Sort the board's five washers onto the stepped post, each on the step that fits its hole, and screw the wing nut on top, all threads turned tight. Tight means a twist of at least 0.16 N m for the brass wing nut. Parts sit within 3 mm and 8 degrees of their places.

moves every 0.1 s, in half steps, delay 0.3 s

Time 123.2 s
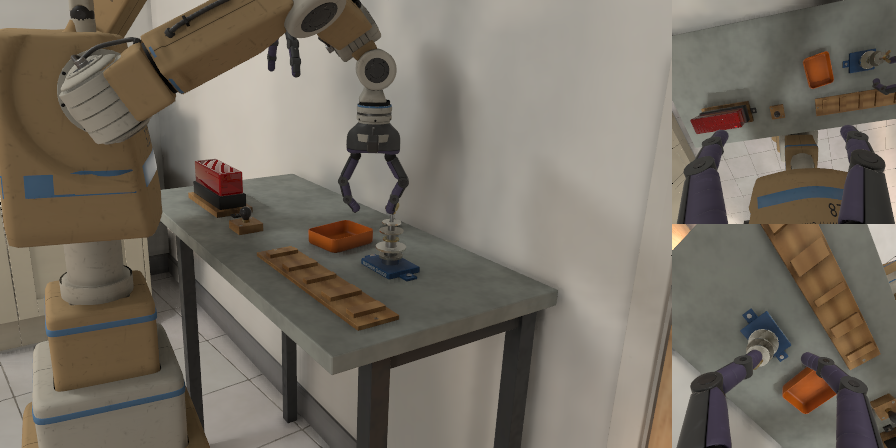C518 R514576520500600500400500508044t500467647i500528647e486489475 L472521578500600500540500408126t500575646i500426647e408463580

R508498527500482500500t500504499
R513498520502482500500
R518498511500482500500t500498500e501518521
R518498503500482498500t500496501e504518517
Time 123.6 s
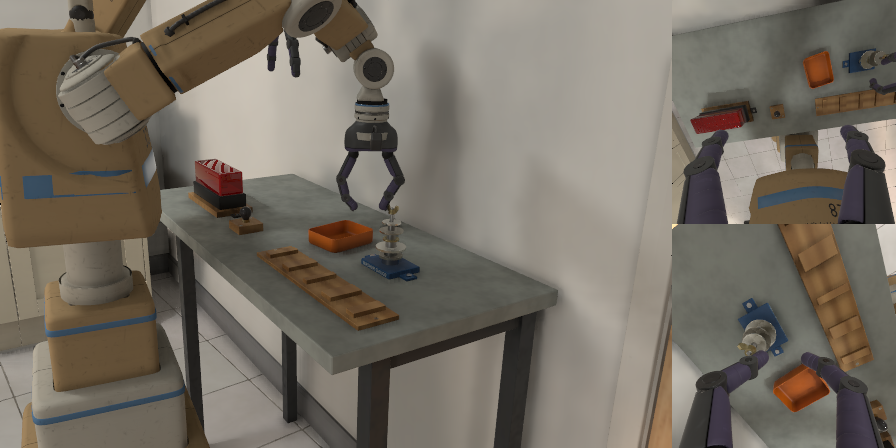C518 R515576524500600500400500495035t500477645i500528647e484489480 L472521578500600500540500408126t500575646i500426647e408463580

R518498494500482498500t500494501e504514509
R516498486500484500500t500493502
R512500478500484500500t500492502
R507500473500484500500
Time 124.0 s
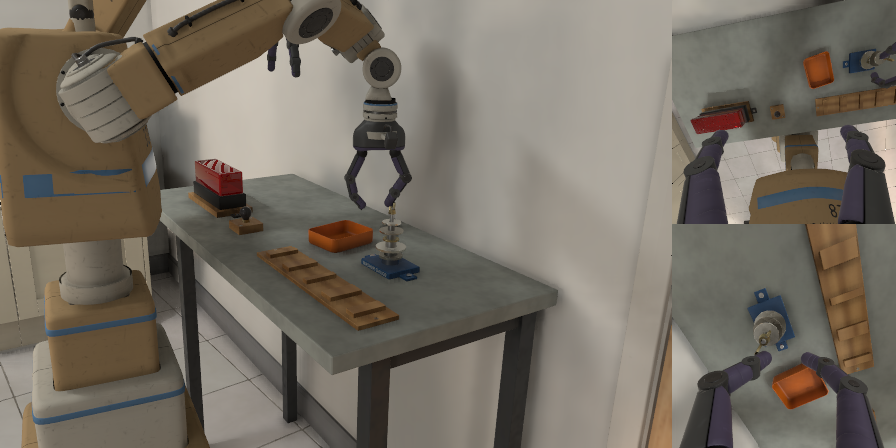C518 R518576526500600500401500483034t500477644i500528647e484491482 L472521578500600500540500408126t500575646i500426647e408463580

R502498469500482500500t500495501
R496496468500484498500
R489496468500484500500e509500471
R486498474500484500500t500501500e510506476
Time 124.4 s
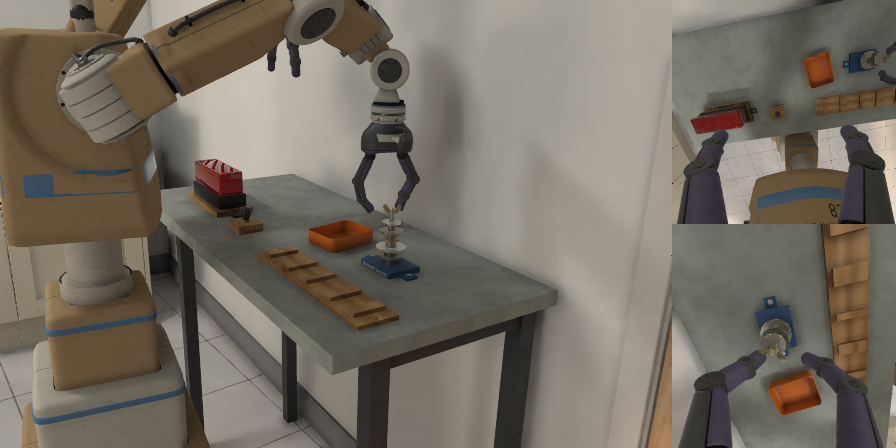C518 R521576521499600500405500469042t500469647i500528647e486491479 L472521578500600500540500408126t500575646i500426647e408463580

R482498481500484500500t500503499e507504481
R478498490498482500500t500505499e503500488
R478498498498482500500t500506499
R480498507500484502500t500507499
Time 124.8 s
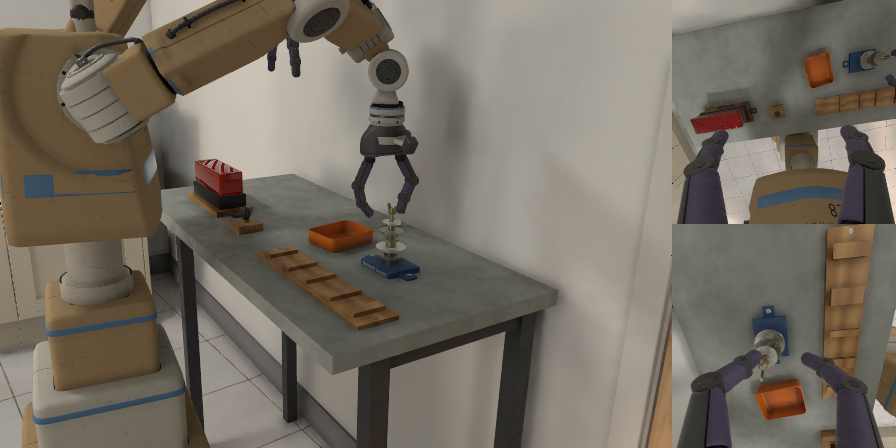C518 R519576515500600501410500457046t500466647i500528647e487490471 L472521578499600500540500408126t500575646i500426647e408463580

R481498516500482502500t500508499
R483496525500482500500t500507499
R491496529500482500500t500504499
R495496526502484500500
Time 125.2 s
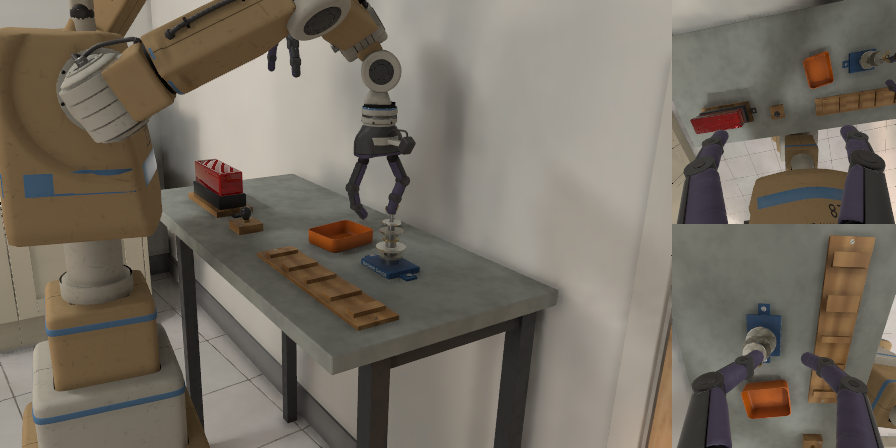C518 R516576515500600500416500446040t500471646i500528647e487489471 L472521577500600500540500408126t500575646i500426647e408463580

Rt500498500
Rt500496501
Rt500495501
Rt500494502
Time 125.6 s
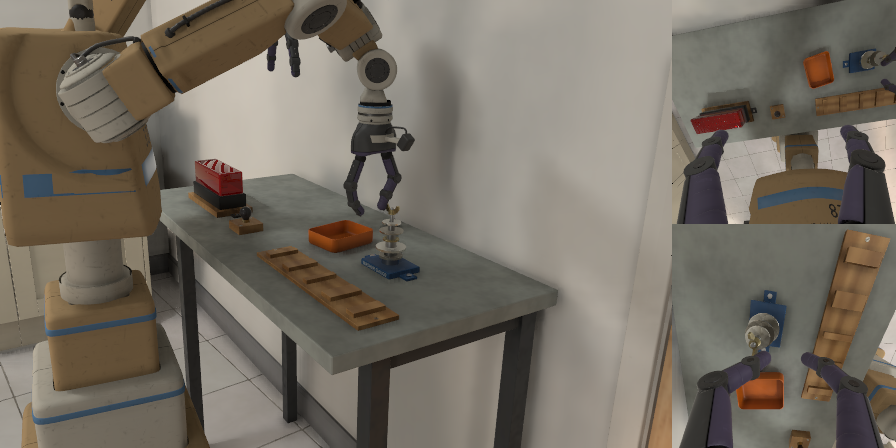C518 R515576520500600500421500438034t500477645i500528647e486489474 L472521578500600500540500408126t500575646i500426647e408463580

Rt500493502
R500498506500496500500t500493502
R507500512500488500500t500493501
R513500514498484500500
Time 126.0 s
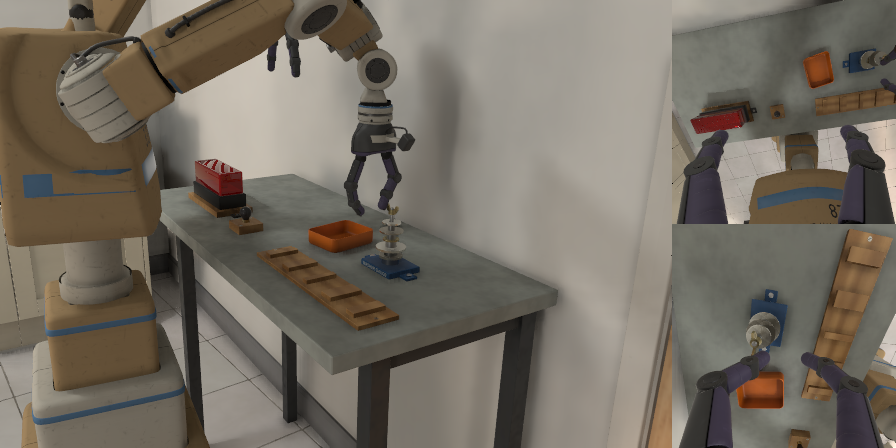C518 R515576520500600500422500438037t500475645i500528647e486489474 L472521578500600500540500408126t500575646i500426647e408463580

R516498508498484500500t500494501
R518498501500482500500
R521498491500482498500e505514505
R520496480500484498500t500499500
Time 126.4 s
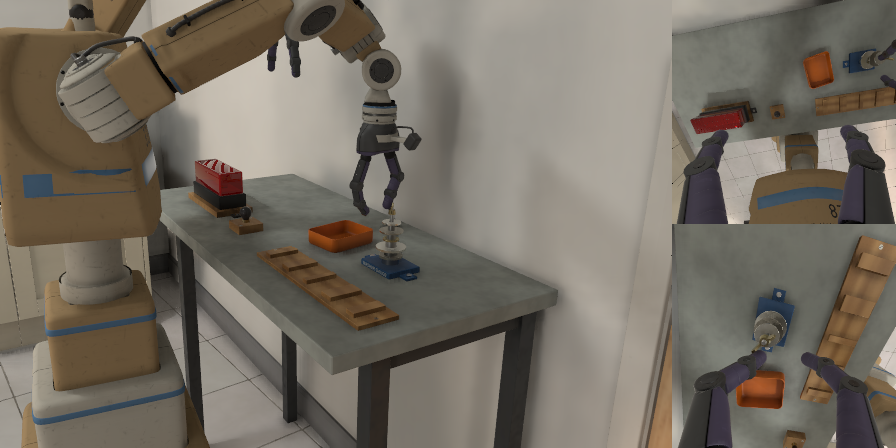C518 R518576522500600500429500430042t500470646i500528647e485490479 L472521578500600500540500408126t500575646i500426647e408463580

R517498475500484500500t500502499
R511498474500484500500t500504499e506508491
R505498474500484500500t500504499e508508484
R498498475500482500500t500503500e507504481
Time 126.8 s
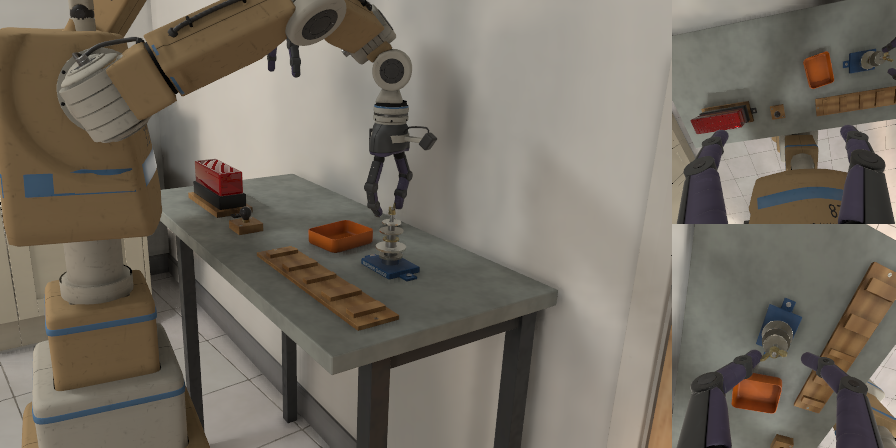C518 R523576519500600500439500421045t500466647i500528647e486492478 L472521578500600500540500408126t500575646i500426647e408463580

R493496478500482500500
R487496484500484500500
R484496490500484500500t500501500
R480498497500482500500
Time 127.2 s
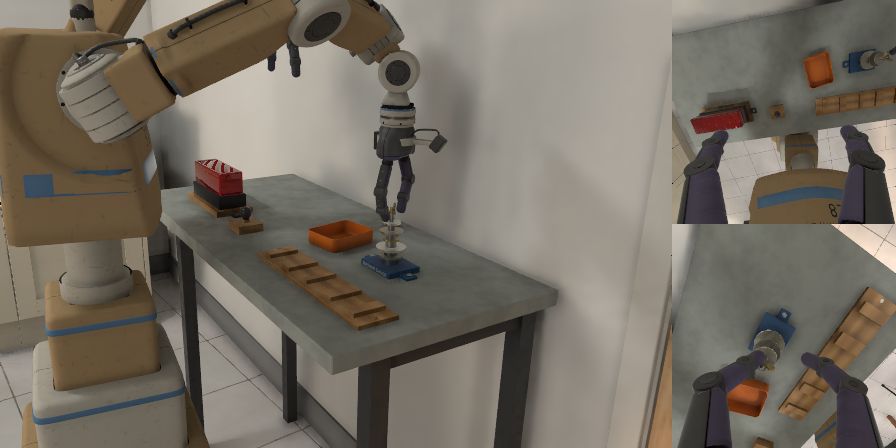C518 R524576513500600500450500414041t500471646i500528647e488492473 L472521578500600500540500408126t500575646i500426647e408463580

R478498505500482500500
R478498513498484500500
R479498519500484500500
R482498522500482500500
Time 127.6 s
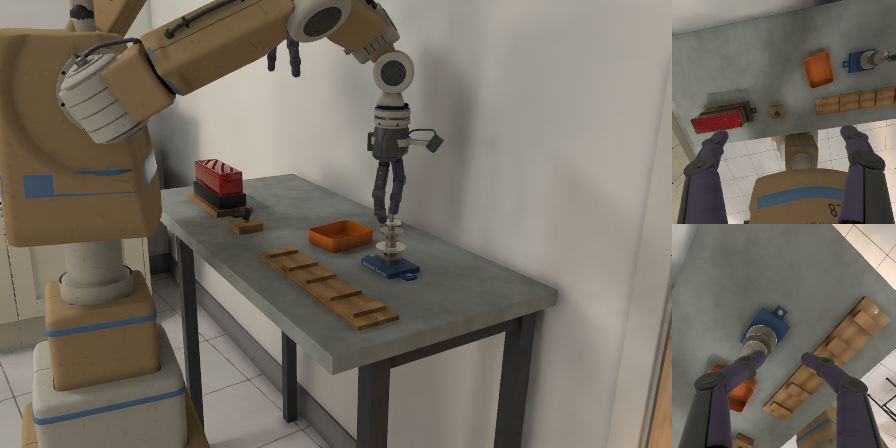C518 R521576512500600500461500408040t500471646i500528647e487490470 L472521578499600500540500408126t500575646i500426647e408463580

R490498524500482500500
R502498525500482500500t500496501
R509498521500482500500t500495501e500516531
R515498514500482500500e501518527
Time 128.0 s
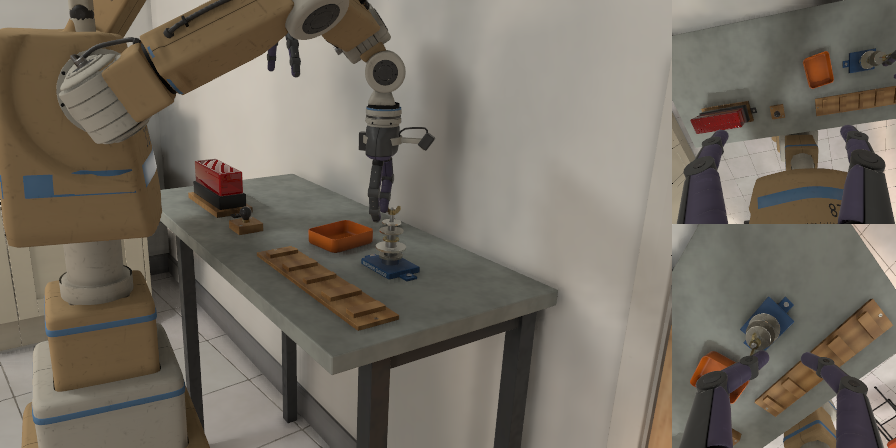C518 R519576516500600500473500404037t500475646i500528647e486489473 L472521578500600500540500408126t500575646i500426647e408463580

R521498507500482500500t500495500
R523496500500488500500
R522496493
R515500500e502518515
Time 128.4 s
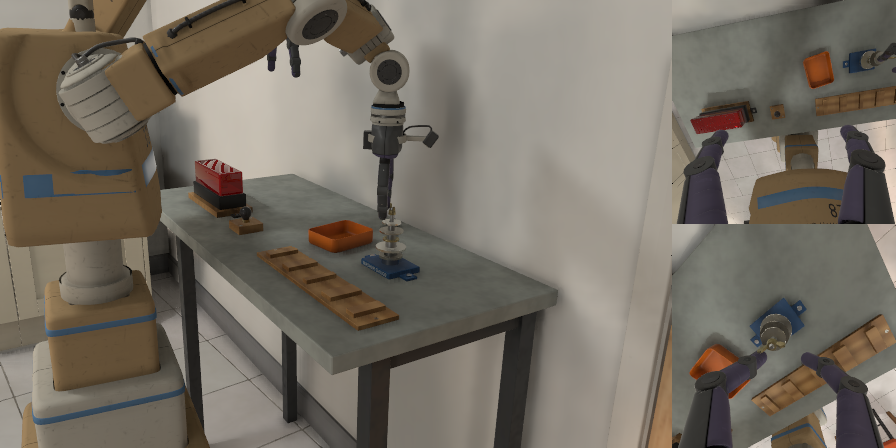C518 R522577519499600500487500401040t500471646i500528647e486492478 L472521578500600500540500408126t500575646i500426647e408463580

R499504510t500501500e503520519
R492504516e500518523
R489504518t500503500
R491502512
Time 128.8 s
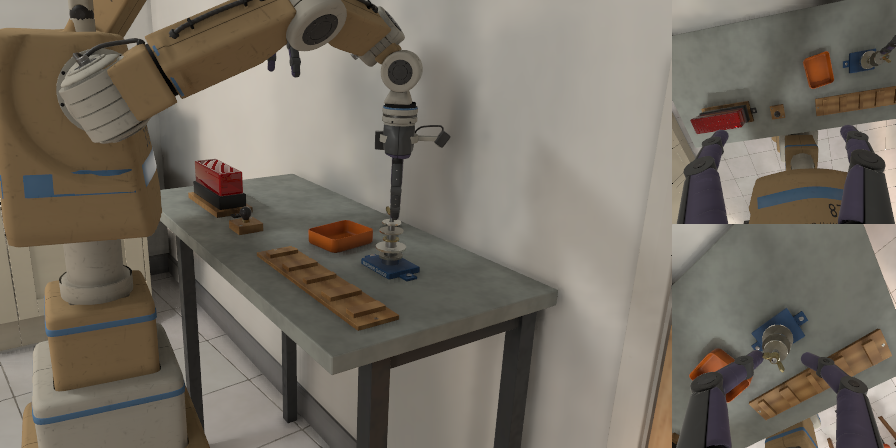C518 R526577520499600500489500401043t500468646i500528647e487494481 L472521578500600500540500408126t500575646i500426647e408463580

hold
hold
hold
hold
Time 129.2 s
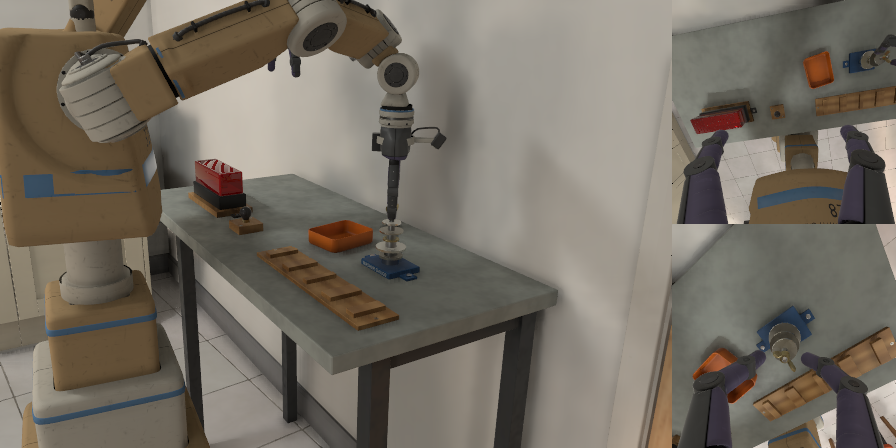C518 R525578522500600500489500401040t500471646i500528647e486496483 L472521578500600500540500408126t500575646i500426647e408463580

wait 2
R497496497
hold
R496498499
hold
Rt500505500i500495500
hold
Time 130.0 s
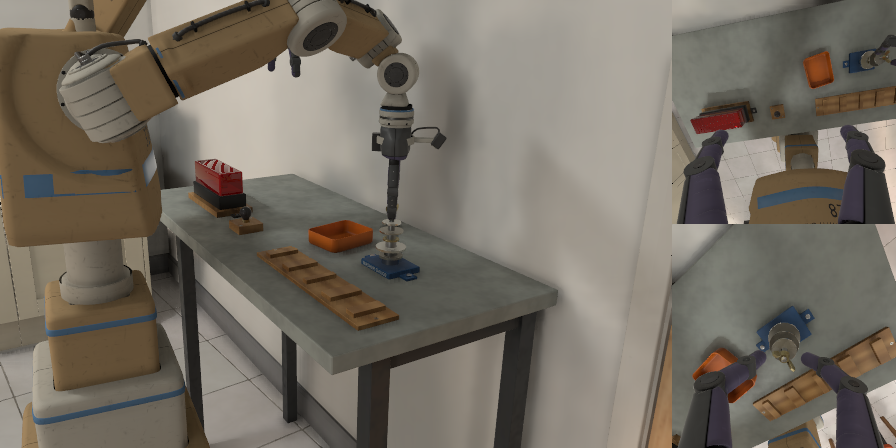C518 R525578522500600500489500401040t500471646i500528647e486495483 L472521578500600500540500408126t500575646i500426647e408463580

Rt500505500i500495500
Rt500505500i500495500
Rt500505500i500495500
Rt500505500i500495500
Rt500505500i500495500
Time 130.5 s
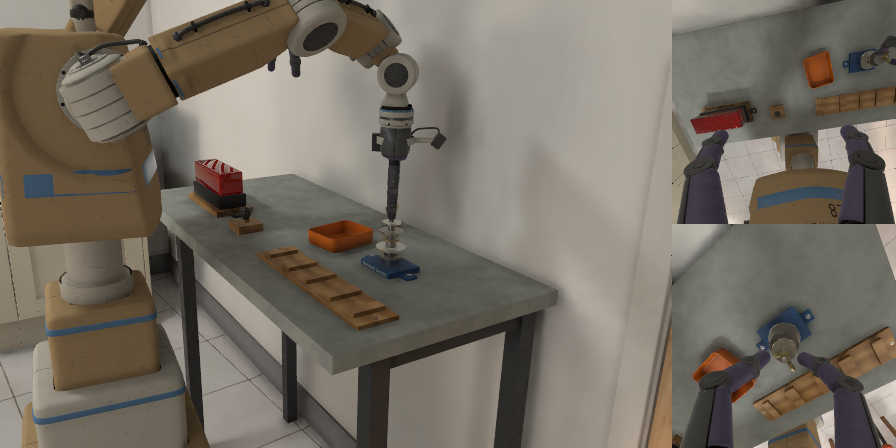C518 R525578522500600500489500401029t500477646i500522647e486496483 L472521578500600500540500408126t500575646i500426647e408463580

Rt500505500i500495500
Rt500505500i500495500
Rt500505500i500495500
Rt500505500i500495500
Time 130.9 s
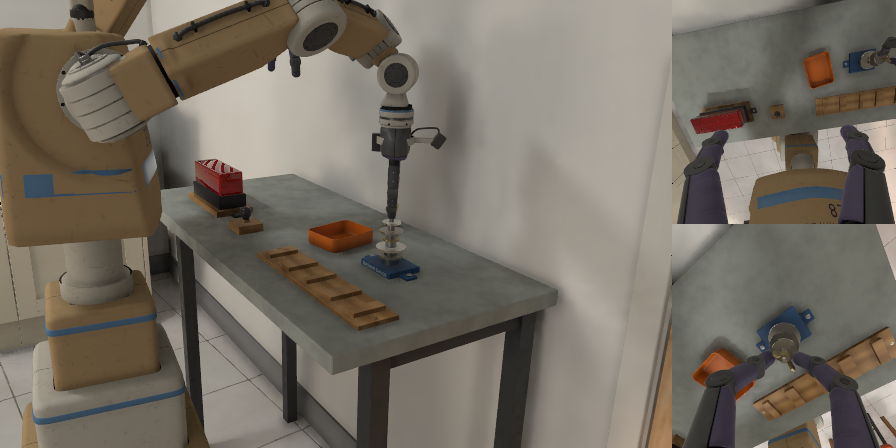C518 R525578522500600500489500401017t500483646i500517647e486496483 L472521578500600500540500408126t500575646i500426647e408463580

Rt500501499i500498499
Rt500505497i500491496
Rt500510495i500484493
Rt500513494i500481491
Rt500512495
Rt500512495
hold
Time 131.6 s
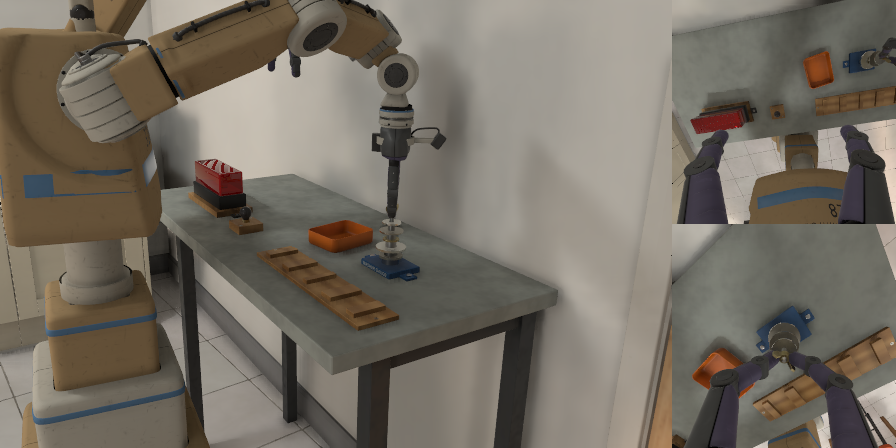C518 R525578522499600500489500401008t500488645i500512646e486496483 L472521578500600500540500408126t500575646i500426647e408463580

hold
R496496499500520500500
R496496499500538500500
R496496499500544500500
R496496499498546500500
R496496499498546500500
R496496499500546498500
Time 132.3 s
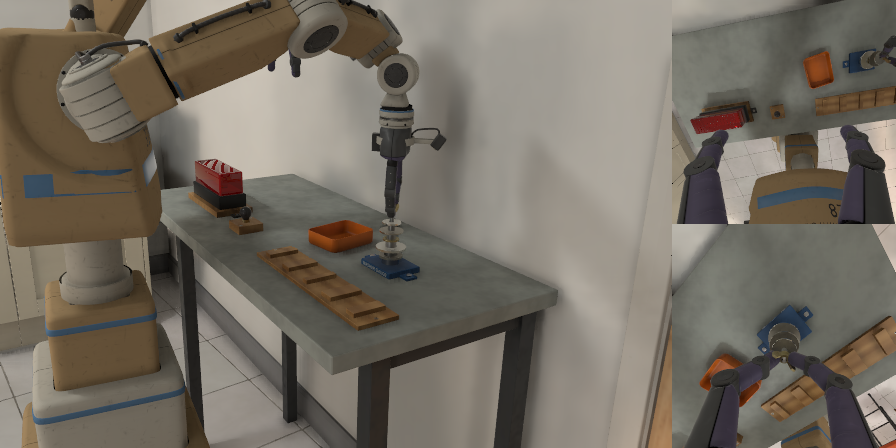C518 R525578522499600500470500404008t500488645i500512646e487497482 L472521578500600500540500408126t500575646i500426647e408463580

R496496499500546498500e499502504
R496496499500544500500
R496496499500544500500e498500510
R496496499500546500500
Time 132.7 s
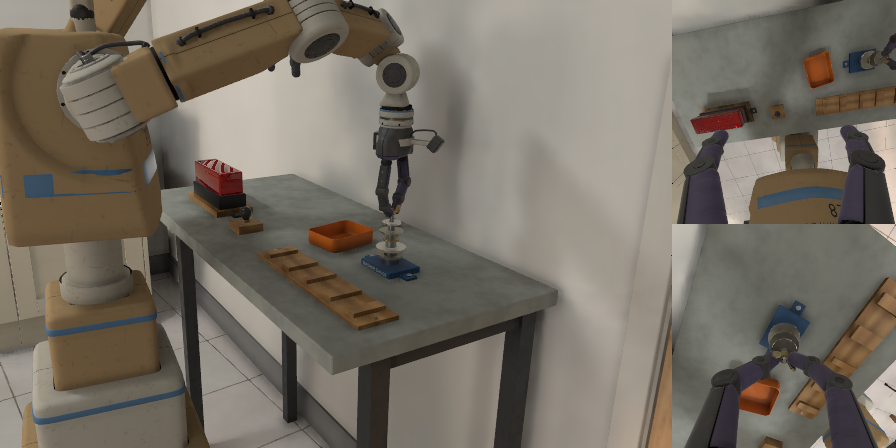C518 R525578522500600500439500421008t500488645i500512646e487498482 L472521578500600500540500408126t500575646i500426647e408463580

R496496499500546500500
R496496499500544500500e498504508
R496496499500544500500
R494496499500546500500
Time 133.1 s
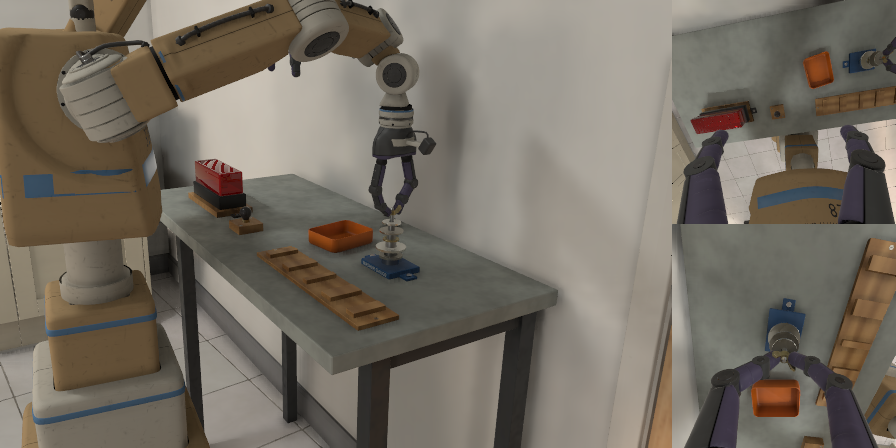C518 R525578522500600500416500446008t500488645i500512646e488498482 L472521578500600500540500408126t500575646i500426647e408463580

R494496499500546500500e498500508
R496496499500544500500
R496496499500546500500
R496496499500546500500e498502510
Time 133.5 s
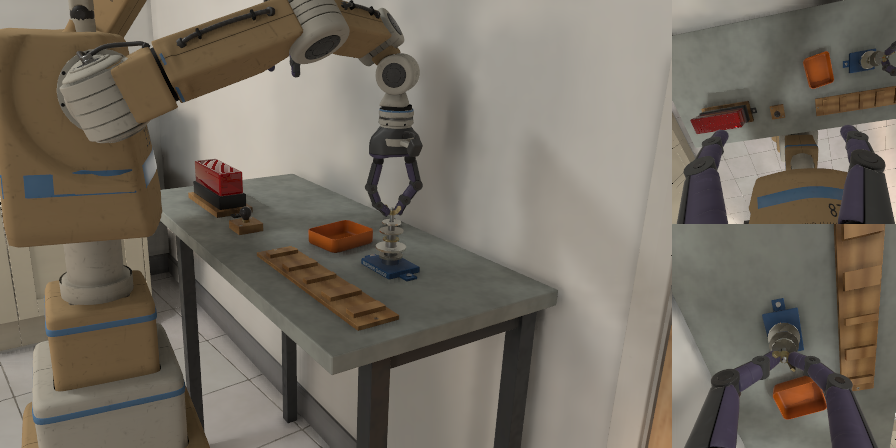C518 R525578522500600500402500478008t500488645i500512646e487498482 L472521578500600500540500408126t500575646i500426647e408463580

R496496501500544500500
R494496500500546500500e498502508
R496496499500544500500
R496496499500546500500e498502508
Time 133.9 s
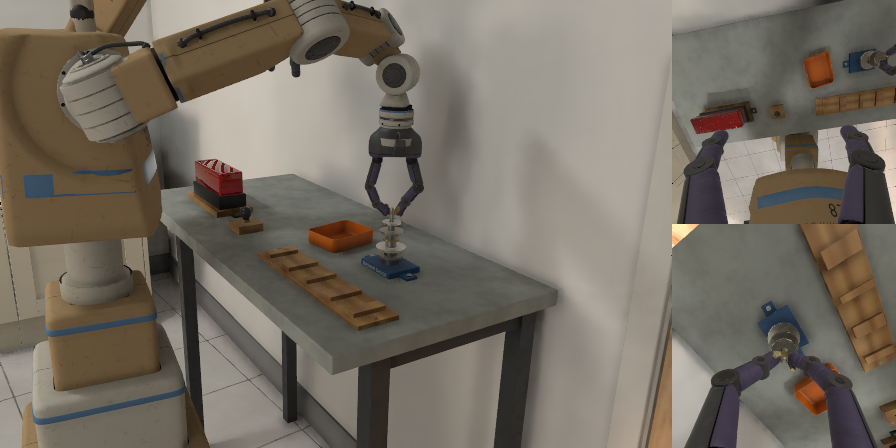C518 R525578522500600500401500513008t500488645i500512646e487498482 L472521578500600500540500408126t500575646i500426647e408463580

R494496500500546500500
R494496500500546500500e498502508
R496496499500544500500
R496496499500544500500e498500510
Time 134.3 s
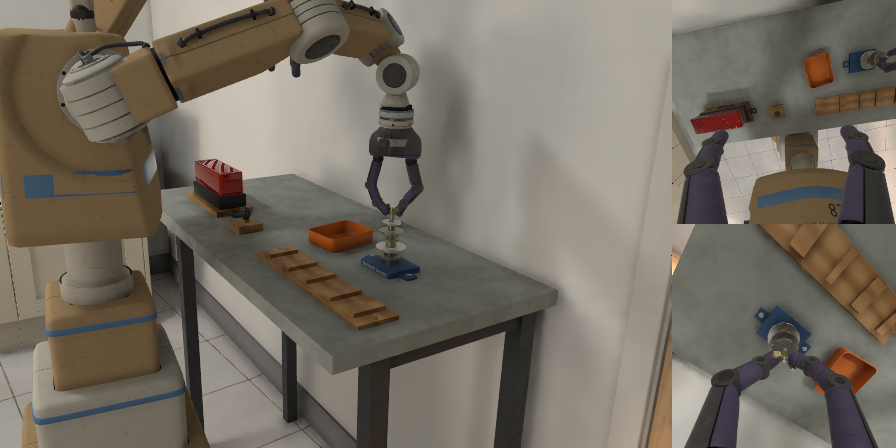C518 R525578522500600500411500546008t500488645i500512646e487498482 L472521578500600500540500408126t500575646i500426647e408463580

R496496499500546500500
R496496501500544500500
R496496501500546500500e498502508
R496496501500546500500
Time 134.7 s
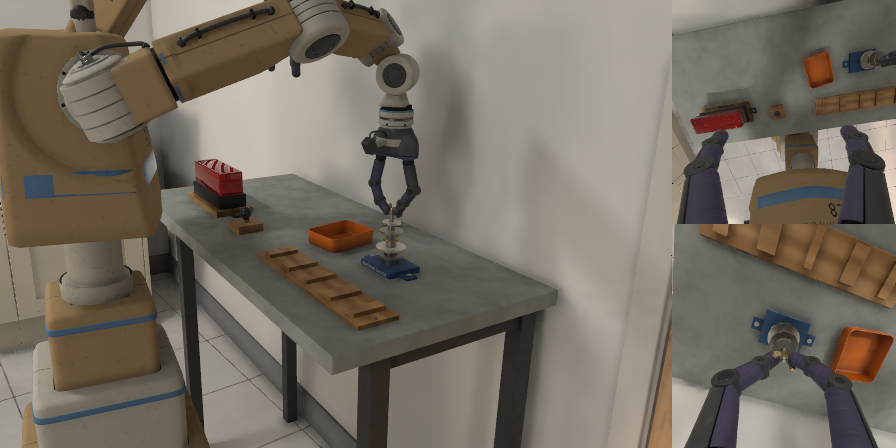C518 R525578522500600500432500573008t500488645i500512646e487498482 L472521578500600500540500408126t500575646i500426647e408463580

R494496499500546500500
R496496499500546500500e496498507
R496496501500544500500
R494496500500544500500
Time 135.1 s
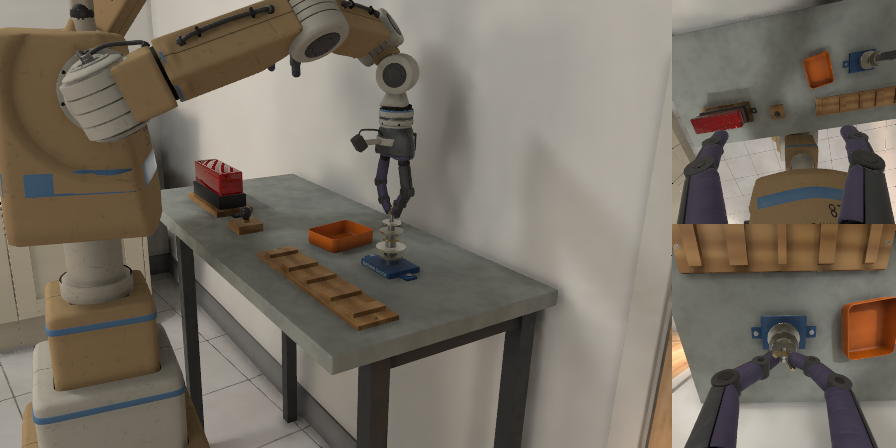C518 R525578522500600500462500592008t500488646i500512646e488498482 L472521578500600500540500408126t500575646i500426647e408463580

R496496499500546500500e499502506
R496496499500546500500
R496496501500544500500
R496496501500544500500e498504508
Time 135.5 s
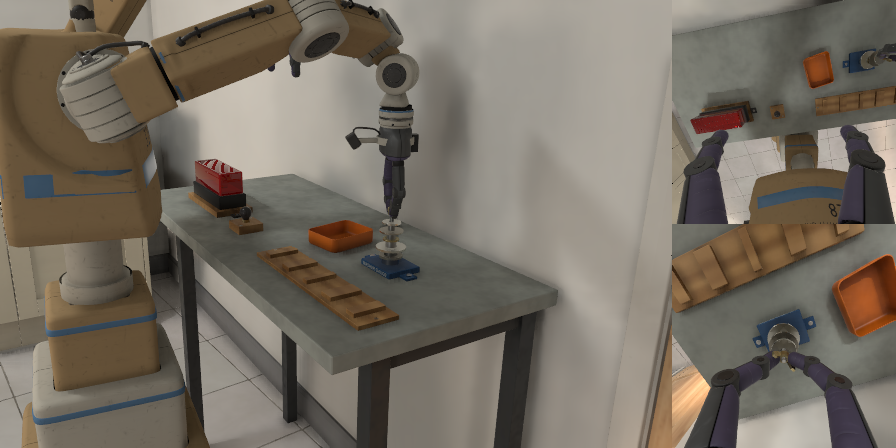C518 R525578522500600500496500600008t500488646i500512646e487497482 L472521578500600500540500408126t500575646i500426647e408463580

R496496501500546500500
R496496501500546500500
R496496499500544500500e499500506
R496496499500544500500
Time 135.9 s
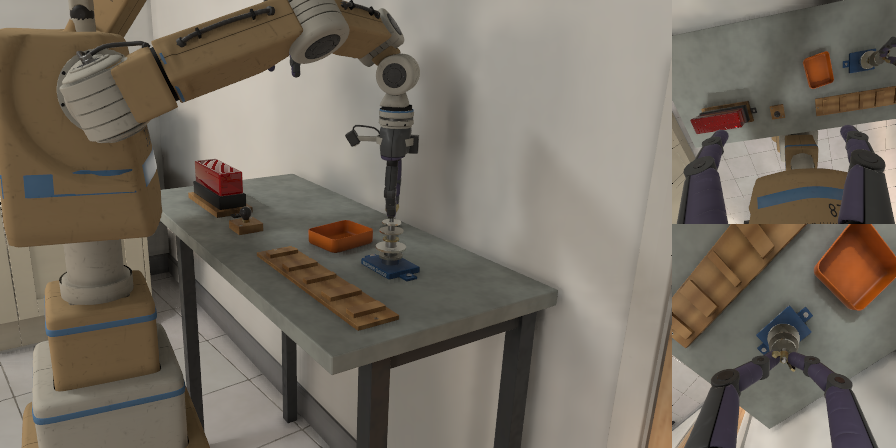C518 R525578522500600500530500595008t500488646i500512646e487498483 L472521578500600500540500408126t500575646i500426647e408463580

R494496500498544500500e496500509
R496496501500546500500
R496496501500546500500
R496496499500546500500e497498503
